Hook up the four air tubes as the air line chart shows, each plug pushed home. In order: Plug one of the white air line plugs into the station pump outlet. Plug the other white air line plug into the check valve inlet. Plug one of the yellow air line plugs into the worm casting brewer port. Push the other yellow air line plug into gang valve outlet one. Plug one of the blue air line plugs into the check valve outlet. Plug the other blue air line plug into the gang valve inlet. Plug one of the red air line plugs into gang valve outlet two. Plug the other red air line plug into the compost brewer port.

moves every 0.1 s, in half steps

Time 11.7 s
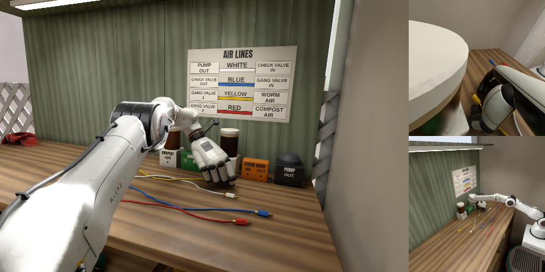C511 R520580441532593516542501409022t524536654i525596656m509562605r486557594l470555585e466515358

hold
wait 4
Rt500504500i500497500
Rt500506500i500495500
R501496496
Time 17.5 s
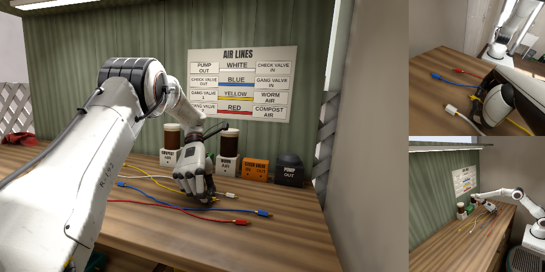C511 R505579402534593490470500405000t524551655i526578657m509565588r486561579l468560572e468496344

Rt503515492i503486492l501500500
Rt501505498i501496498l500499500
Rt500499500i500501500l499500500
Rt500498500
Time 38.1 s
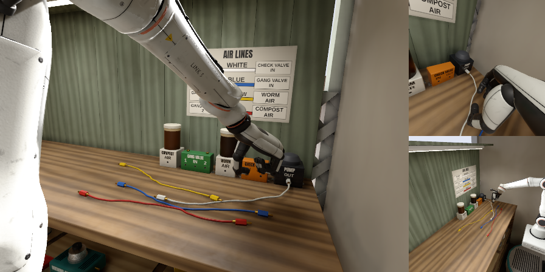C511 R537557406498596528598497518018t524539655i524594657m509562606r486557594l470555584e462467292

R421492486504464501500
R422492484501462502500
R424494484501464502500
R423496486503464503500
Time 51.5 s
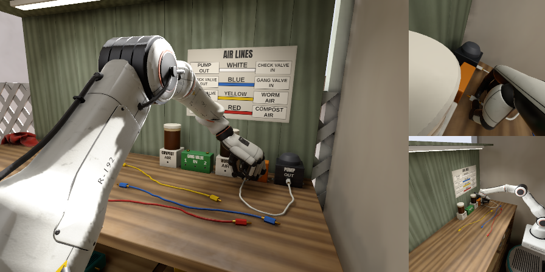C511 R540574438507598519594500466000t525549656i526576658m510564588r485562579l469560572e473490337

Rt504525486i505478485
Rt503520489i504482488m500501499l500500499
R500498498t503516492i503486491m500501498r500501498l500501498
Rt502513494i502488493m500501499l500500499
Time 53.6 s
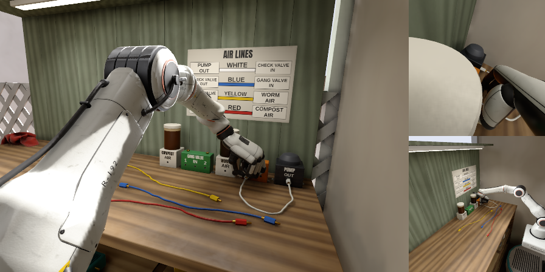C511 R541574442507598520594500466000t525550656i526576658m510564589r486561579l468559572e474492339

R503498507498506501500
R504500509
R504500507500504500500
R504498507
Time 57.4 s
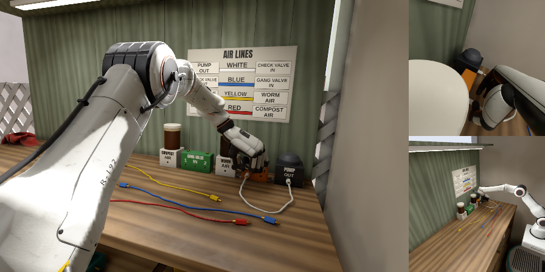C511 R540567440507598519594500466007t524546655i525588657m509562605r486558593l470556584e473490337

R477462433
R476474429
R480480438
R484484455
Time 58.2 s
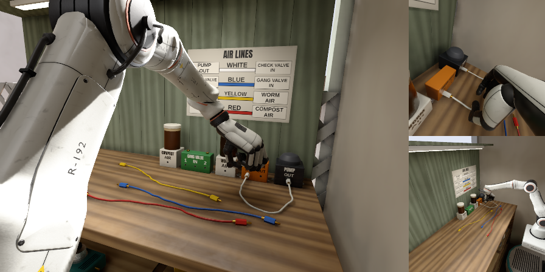C511 R534560423507598519594500466007t524546655i525588657m509562605r486557594l470556584e468477321

hold
R491496494502508500500t500494500i499505500
R484494490502518499500t500492500i499507499
R476492488502526499500
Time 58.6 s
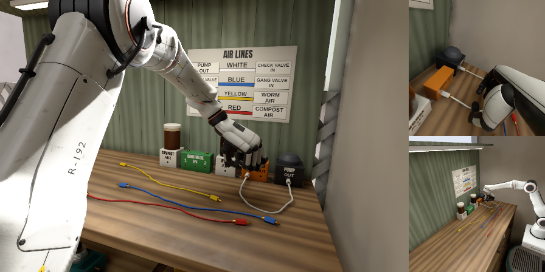C511 R533560422508598520592500460014t524542655i524592657m509562605r486557594l470556584e467477321

R470494487502532499500
R468496486502534499500i500501500
R468496486502534499500
R468496486502534499500
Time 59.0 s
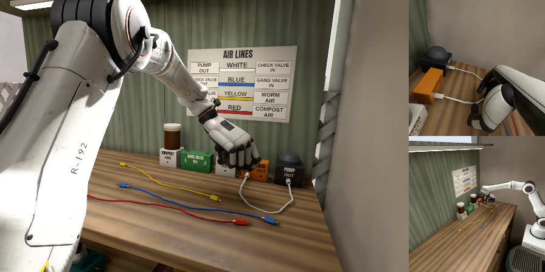C511 R526558420515597520579501438019t524538655i524595656m509562605r486557594l470556584e465479325

R470496487500532498500
R468498488500534498500
R468498488502534499500
R470502487500534498500
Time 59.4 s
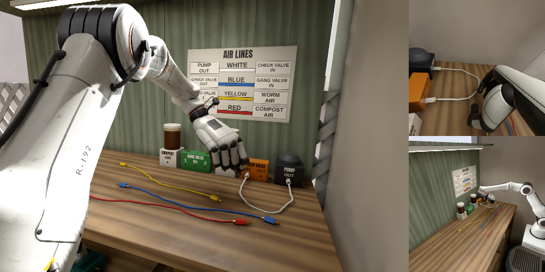C511 R519558417521596517560501420019t524538655i524595656m509562605r486557594l470556584e464482329

R470502487500534498500
R468504486500534498500
R470504487500534498500
R470506487500534498500
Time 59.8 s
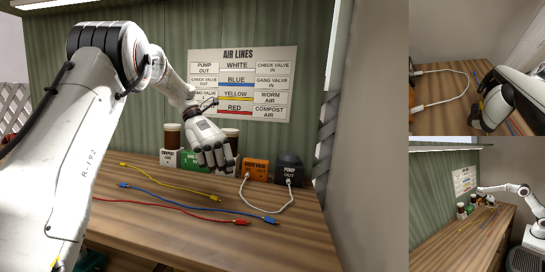C511 R513558414527595512538500407019t524538655i524595656m509562605r486557594l470556584e463486335

R470508487500534498500
R472510489501534496500
R472512489499534496500
R474514488499534498500
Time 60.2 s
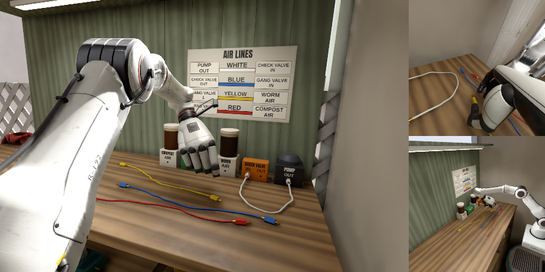C511 R506560412532595504513500401019t524538655i524595656m509562605r486557594l470556584e463491340

R476516488500536498500
R478520489500534498500
R479520491499532498500
R483518492499526498500
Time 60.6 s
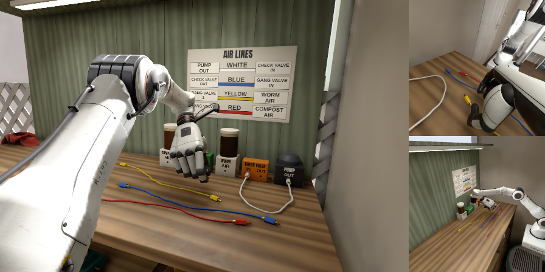C511 R501564410535594495487500401019t524538655i524595656m509562605r486557594l470556584e464496345

R489514493500518498500
R495506495500510500500
R499500496
hold
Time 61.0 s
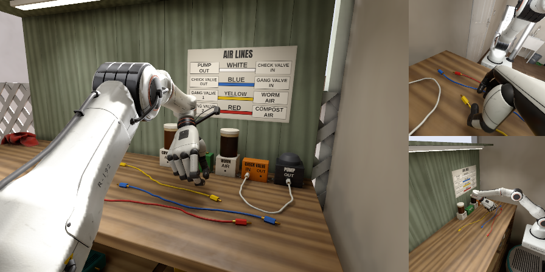C511 R500566409535593492478500403019t524538655i524595656m509562605r486557594l470556584e465498346

hold
hold
R515512489500498500500
R531526483502496500500
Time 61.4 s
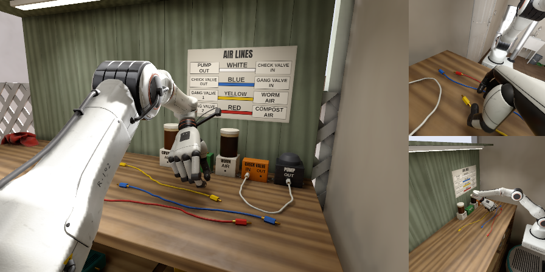C511 R502568408535593492479500402019t524538655i524595656m509562605r486557594l470556584e465497346

R537536482502494500500
R530538484502494500500
R519530490
R508518494502498500500
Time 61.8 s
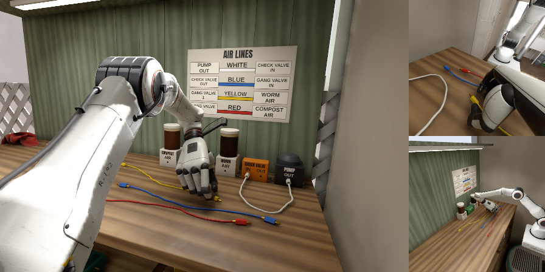C511 R507576405535593494482500402019t524538655i524595656m509562605r486557594l470556584e467496344

R503508497
R500500498500498500500
hold
R500498498
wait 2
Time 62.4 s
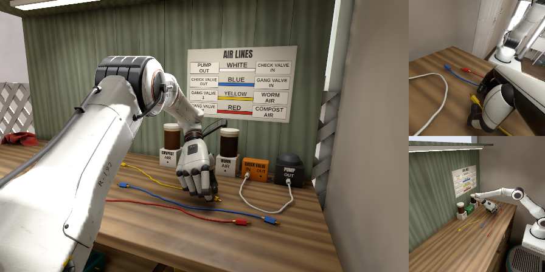C511 R508577405535593494483500401019t524538655i524595656m509562605r486557594l470556584e467496344

hold
R500502498
R500504498
R503506497
R503508497
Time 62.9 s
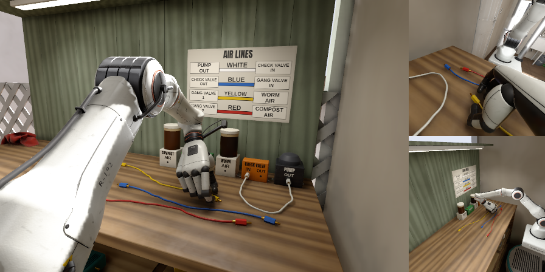C511 R508577405535593494483500401019t524538655i524595656m509562605r486557594l470556584e467496344

R500510498500502500500
R500510498
R500508498
R500498498
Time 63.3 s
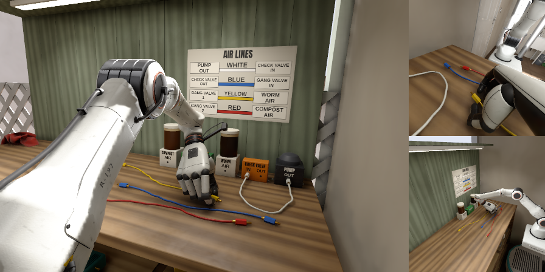C511 R508580405535593494482500402019t524538654i524595656m509562605r486557594l470556584e468497345

hold
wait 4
Rt500502500i500499500
R501498496t500506500i500495500
hold
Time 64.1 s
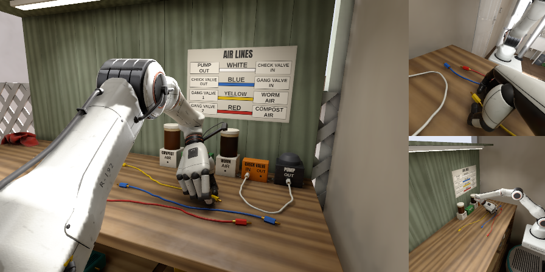C511 R508580405535593494482500402014t524542655i524592656m509562605r486557594l470556584e468497345

R500496498i501495500
Ri501495500
R500498498i501495500
Rt500502500i500495500
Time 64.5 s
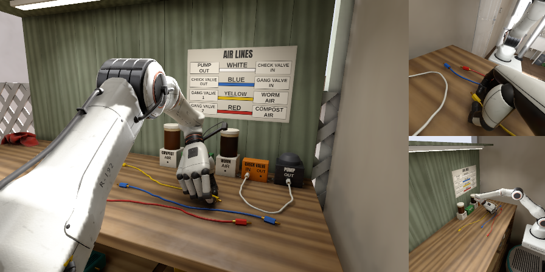C511 R508579405535593494482500402008t525545655i525587657m509562605r486557594l470556584e468497345

Rt500503500i500495500
Rt500504500i500495500
Rt500504500i500499500
Rt500502498i500497498m500500499r500500499
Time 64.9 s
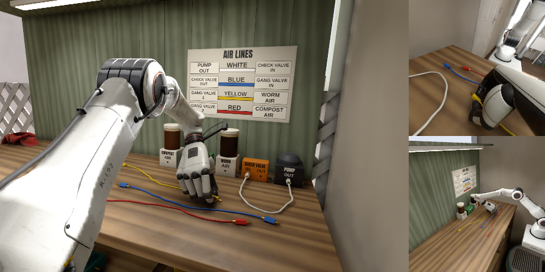C511 R508579405535593494482500402004t524547655i525584657m509562605r486557594l470556584e468497345

Rm500500498r500500498l500500498
R500498498t500502498i501495498m500500497r500500497
Rt500503500r500500497l500500498
Rt500503500m500500498l500501498
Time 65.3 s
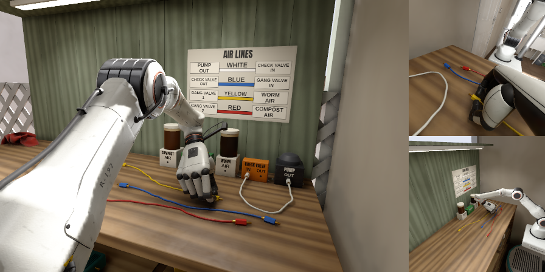C511 R508579405535593494482500402001t524549654i526581656m509562602r486557590l470556582e468497345

Rt500504499i500496499m500500498r500501498
Rt501505498i501495498m500500498r500501498l501501498
Rt501505498i501495498m500500498
Rt501506498i501494498r500500498
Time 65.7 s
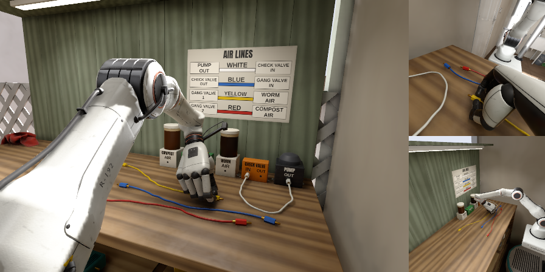C511 R508579405535593494482500402000t524550653i526580656m509562599r486558588l470557580e468497345

Rt501507498m500500498l500500499
Ri501493497
Rt501509497i501492496m500501497r499501497l500500498
Ri502491496m500500496r499501496l500501497
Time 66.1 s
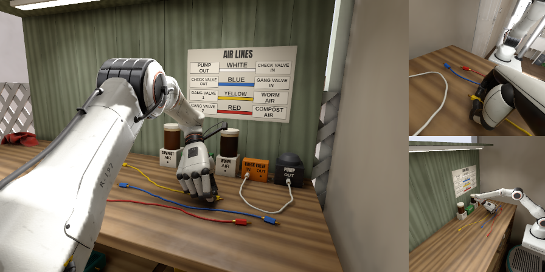C511 R508579405535593494482500402000t524550654i526579656m509562597r486558587l470557579e468497345

Rt502510496m500500496l500501497
Ri502490495m500500496r500501496l501501497
Rt502511496m500501496l500501497
Rr500501497l500501497
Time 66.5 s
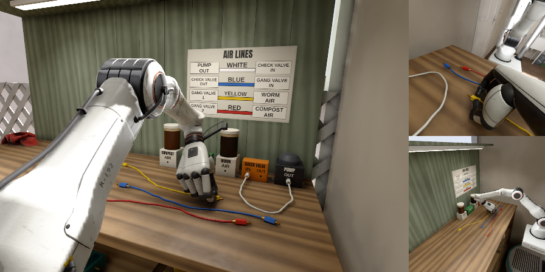C511 R508579405535593494482500402000t524551654i526579656m509563591r486559582l469559574e468497345

Rm500501497r500502498
R501496496500498500500t502513494i502488493m500501499
R501488496500496500500i502487493
R500480498500486500500t503514494
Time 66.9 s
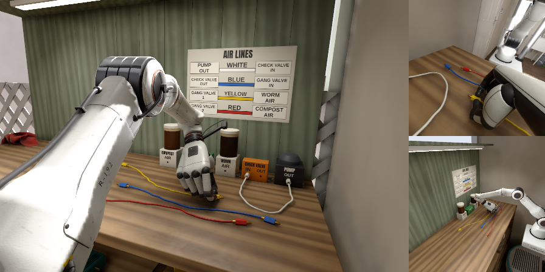C511 R508577405535593495485500401000t524551654i526579656m509564590r486561580l469559573e467496344

R500476498500474502500t503510495i502490495m500500499r499501499
R500474498501468502500
R500472500501466502500t503513494i503488494
R501474502500464502500t503515493i503486492
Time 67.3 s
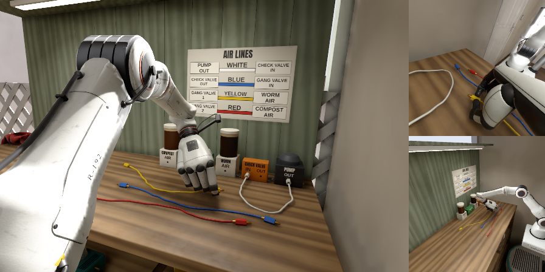C511 R508572406534594504510501400000t524551654i527579657m509564589r485561580l469559573e464489338

R503476507498466501500t503517492i503484491
R504478511500466502500t503518491i502483490m500500501
R503482515500466502500t503519491i501482490
R504486517500466502500t503519490i499482489m500500502r500499501l501500501
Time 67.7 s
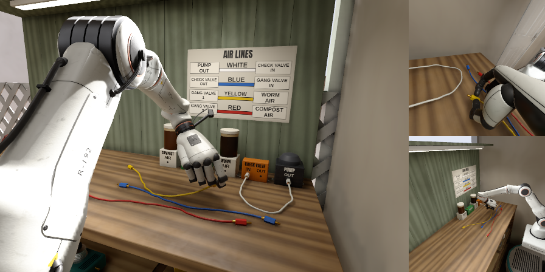C511 R508569409530595511533500406000t525551655i530578657m509564589r485561580l469559573e461484333

R504488519500464500500t504520490
R504490519500466500500t504521489i500481488
R504494519500466502500
R506498520500466502500
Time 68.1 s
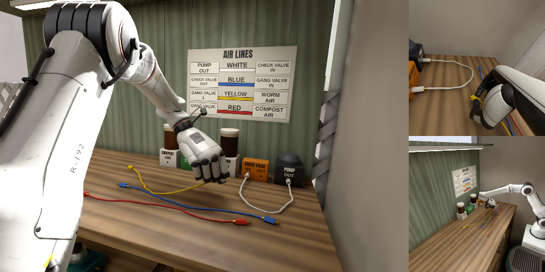C511 R509567414525595517557500418000t524551655i526579657m509564591r485560581l469559573e460481329

R507496522500464502500t505522488i504480488m500500499r500501499l500500499
R505498522500464502500t505523487i504480487
R506498520500466500500i504479487
R506500520500466500500t505524486i504478486r500500499
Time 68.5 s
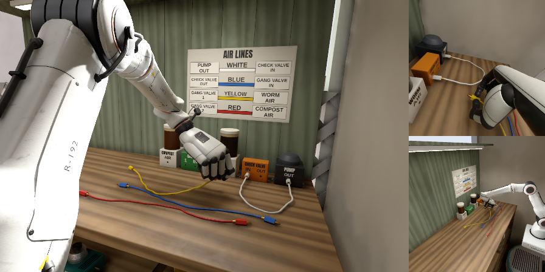C511 R510568420518596522579499438000t525551655i527579657m509564590r486561580l468559573e459479325

R505502522500464502500
R505502522500464502500
R506502520500466500500
R506500520502472500500
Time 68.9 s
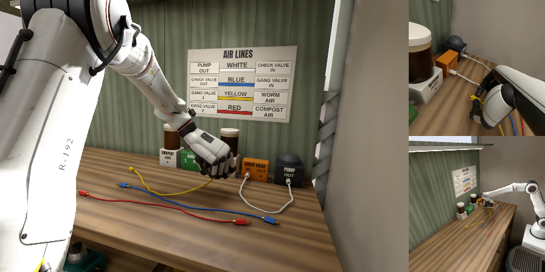C511 R511569425511596525592500461000t524551655i526578657m509564590r486561580l468559572e460476321

R504502517502482500500
R504502511
Rt505522488i504480488m500501499
Rt505520489i504482489r500501499
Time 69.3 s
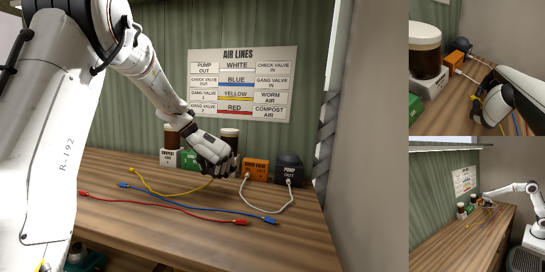C511 R511569428509596526594500466000t524551655i526578657m509564589r486561580l468559572e460476321

R500498498t505516492i503486492m500501498r500501498l500501499
Rt504512494i502490495m500500498
Rm500500499
Rl501500500
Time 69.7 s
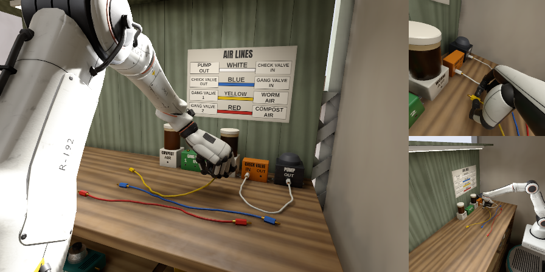C511 R511569428510596526594500466000t525551655i527579657m509565587r486562578l468560571e460476321

hold
Rm500500501r500500501
R504500507500498500500
R511508523
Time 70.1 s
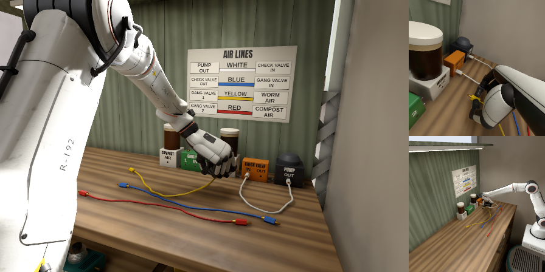C511 R512569429509596526594500467000t525551655i527579657m509565588r486562579l468560571e460477321

R517516541498496501500
R522520556498496501500t504513494i501489494l501499501
R525516561498496501500t504515492i502487492
R522512556t504518491i502485491
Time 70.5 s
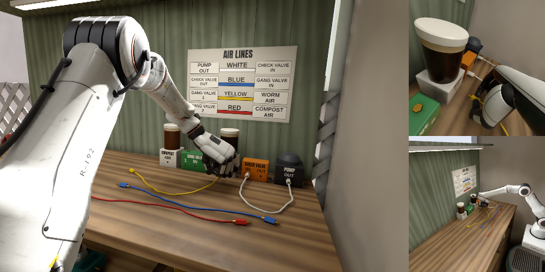C511 R516574442507597523595500469000t525551655i526579657m509565588r486562579l469559572e463484333

R517504543500496500500t504520489i503483490
R511500525t505522488i504481489
R506496512t505524486i504479487
Rt504522487
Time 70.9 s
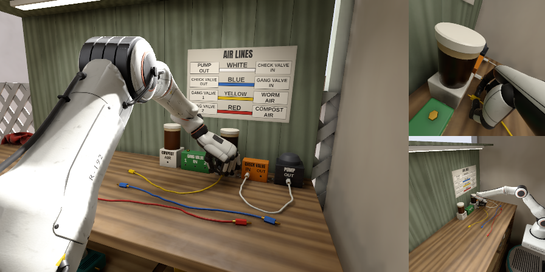C511 R518574447507597523595500470000t525551655i527579657m509565588r486562579l469559572e465489338

Rt505520489i502482489l500501500
Rt504516491i502486492m500500499r499501498l500501499
Rt504512494i502490495
Rr499500499
